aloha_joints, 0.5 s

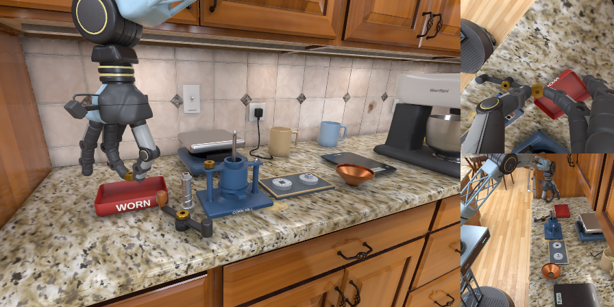R joints -45 48 24 73 -19 64 13, 491 688 1047, 0 -1 -100, 55 83 -1, 19, tips 0 -22 174, 30 95 175, 0 20 177, -30 94 176. Torso joints 544. Camera 24 553 1234, 94 -15 -31, -16 -99 2
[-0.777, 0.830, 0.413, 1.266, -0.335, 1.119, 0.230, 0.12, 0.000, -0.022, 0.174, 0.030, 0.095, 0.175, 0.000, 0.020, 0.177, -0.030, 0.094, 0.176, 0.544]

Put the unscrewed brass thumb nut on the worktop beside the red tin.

[-0.899, 1.022, 0.385, 1.058, -0.362, 1.122, 0.268, 0.03, 0.000, 0.007, 0.160, 0.030, 0.095, 0.175, 0.000, -0.024, 0.152, -0.030, 0.094, 0.176, 0.544]
